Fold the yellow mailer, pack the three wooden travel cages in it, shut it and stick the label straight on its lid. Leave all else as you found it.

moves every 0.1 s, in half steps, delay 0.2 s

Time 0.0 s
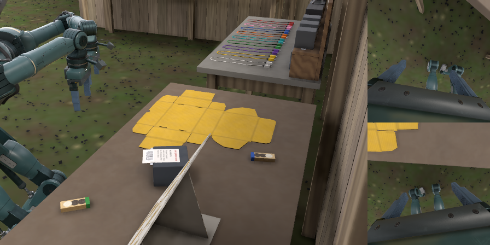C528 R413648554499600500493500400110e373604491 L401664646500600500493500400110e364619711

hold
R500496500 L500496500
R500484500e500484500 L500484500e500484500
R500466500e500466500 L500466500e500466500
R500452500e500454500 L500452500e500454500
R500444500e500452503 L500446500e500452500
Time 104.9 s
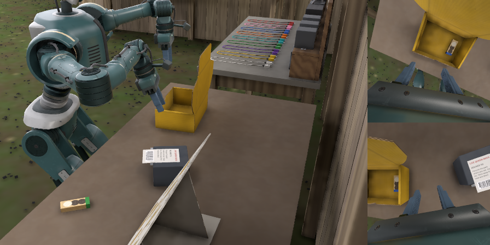C528 R479653552537593500496501400043e440603478 L481639623508600499489500401066e465597696

B480465513
B479464514
B479462515
B479461515
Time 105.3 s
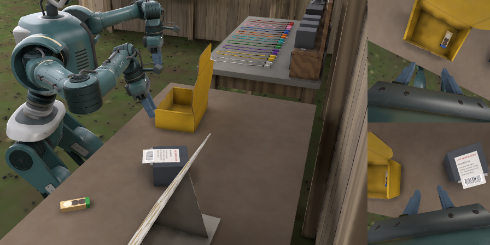C528 R472653542537593501500501400043e435603466 L471639613508600499493500400066e452597685

B478461515
B477461515
B477460516
B477459516
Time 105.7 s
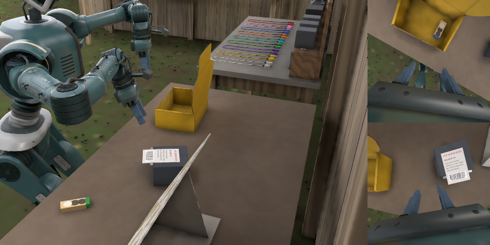C528 R464653530537593503505501400043e431603452 L460639601508600500498500400066e438597671

B477458516
B476458516
B476458516
B476458516
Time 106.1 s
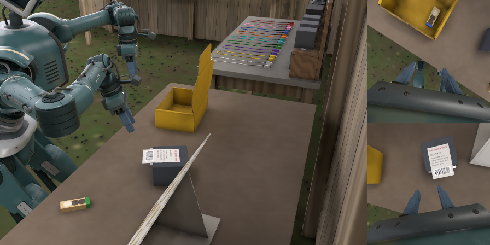C528 R457653516537593505510501400043e428603437 L450639587508600500503500400066e424597657

B476458516
B477458517
B477459516
B477459516
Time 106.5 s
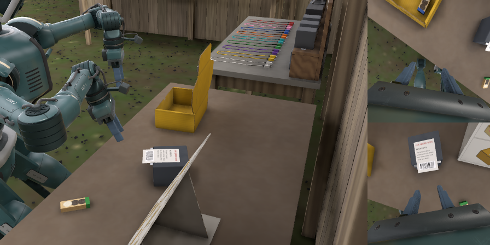C528 R450653502536593506514501401043e425603422 L439639573508600501507500400066e410597641

B477460516
B477460516
B478461515
B479462514
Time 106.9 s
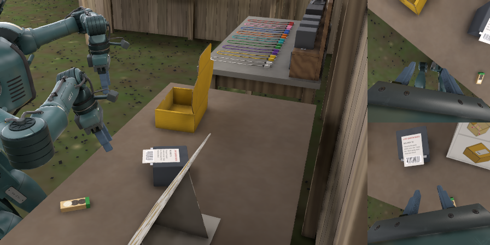C528 R444653489536593508519501402043e423603407 L430639558508600501512500401066e398597625

B479463514
B479464514
B480465514
B481467513
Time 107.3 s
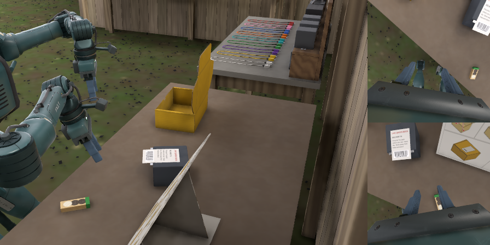C528 R439653475536593510523501403043e421603393 L422639544508600501516500401066e387597610

B482468512
B483470512
B484471512
B484472511
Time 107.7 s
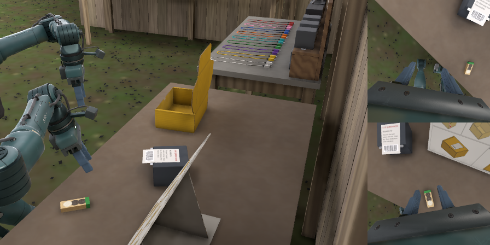C528 R435653464535593511527501404043e421603381 L416639532508600502520500402066e379597597

B485474510
B486476509
B487478508
B488480508
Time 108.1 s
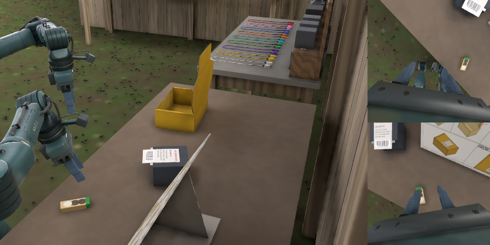C528 R432653455535593512530501405043e420603374 L411639523508600502523500403066e373597588

B490482507
B491484506
B492486505
B493488505
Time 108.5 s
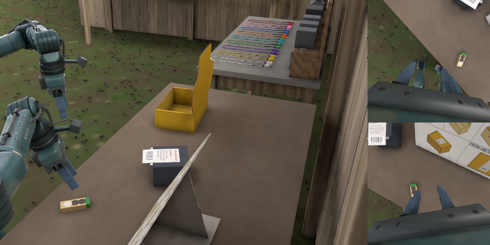C528 R430653447535593513532501405043e420603365 L407639514508600502525500403066e367597578

B494490504
B495492503
B497494502
hold
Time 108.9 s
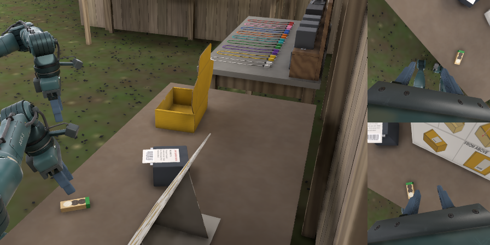C528 R429653443534593513533501406043e420603361 L405639510508600502527500404066e365597573

B499499501
hold
hold
hold
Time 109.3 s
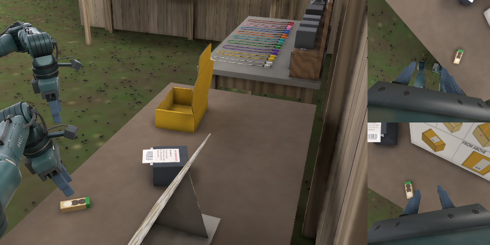C528 R429653442534593513534501406043e420603360 L405639509508600502527500404066e364597572

hold
hold
R501500494 L500502497500500500497
R504500472497496502500 L509514478
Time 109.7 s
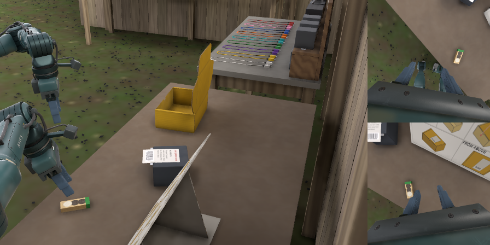C528 R429653442534593513534501406043e420603360 L405639509508600502527500404066e364597572

R508498444495492506506 L518528457500500500491
R513498413493490508500 L525540434
R517500395493488508510 L529548421500500500494
R518504387492488509500 L532552416
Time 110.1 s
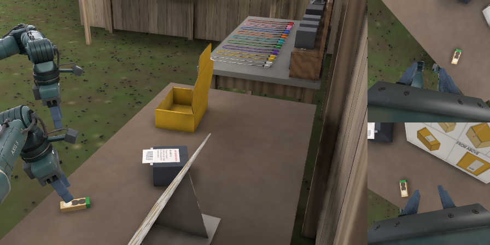C528 R431653431530594512538500408048e412604350 L408644501508600502527500404057e371599567

R520506386492488509506 L534554415
R524508388493488508500 L532554416499498498500
R525508389495488506507 L531556417e547520425
R526512391494488505500 L531564425
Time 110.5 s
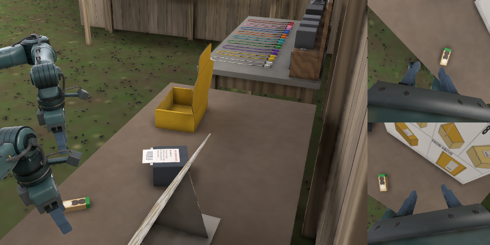C528 R435654408524597510546498411062e391607334 L415656483507600502528500404051e384604552

R528516390495488504507 L528572437
R530522393500490503500 L520570460
R535526397502490503507 L511560482
R539530401503492500500e464506492 L506536495502500499500e499518496
